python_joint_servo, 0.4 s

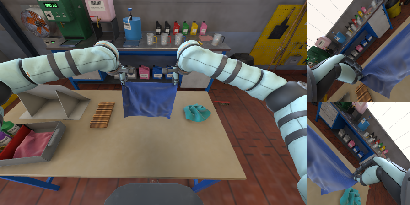R joints 76 45 -56 100 85 -105 99, 540 -102 1163, 0 0 -100, 100 0 0, 0, tips 13 39 103, 19 46 105, 2 42 103. L joints 83 56 -70 102 87 -89 94, 542 143 1160, -1 0 -100, -100 0 1, 0, tips 12 -40 102, 19 -46 104, 4 -48 105. Torso joints 372. Base. Head 0 45. Camera 87 0 1504, 69 0 -72, 0 -100 0
right.servo_j([1.321, 0.781, -0.985, 1.743, 1.490, -1.833, 1.726])
right.gripper.move(0.000)
right.move_thumb(0.013, 0.039, 0.103)
right.move_index(0.019, 0.046, 0.105)
right.move_middle(0.002, 0.042, 0.103)
left.servo_j([1.448, 0.969, -1.215, 1.782, 1.522, -1.562, 1.643])
left.gripper.move(0.000)
left.move_thumb(0.012, -0.040, 0.102)
left.move_index(0.019, -0.046, 0.104)
left.move_middle(0.004, -0.048, 0.105)
torso.move(0.372)
base.move(0.000, 0.000, 0.000)
head.move(0.001, 0.785)

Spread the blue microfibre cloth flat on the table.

right.servo_j([1.345, 0.607, -0.995, 1.428, 1.369, -1.701, 1.544])
right.move_thumb(0.018, 0.070, 0.083)
right.move_index(0.015, 0.022, 0.092)
right.move_middle(0.004, 0.033, 0.098)
left.servo_j([1.395, 0.916, -1.190, 1.548, 1.461, -1.437, 1.423])
left.move_thumb(0.018, -0.067, 0.084)
left.move_index(0.016, -0.026, 0.093)
left.move_middle(0.004, -0.036, 0.099)
